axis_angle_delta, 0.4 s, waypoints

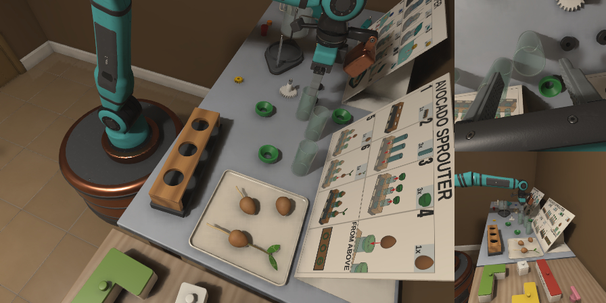R 778 19 992, 0 0 -100, 0 100 0, 70. Camera 762 -615 1474, -20 56 -80, 94 35 1

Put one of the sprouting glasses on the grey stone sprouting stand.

position: -0.5 -0.1 -5.1; rotation: -0.94 -0.35 -0.04 0.4
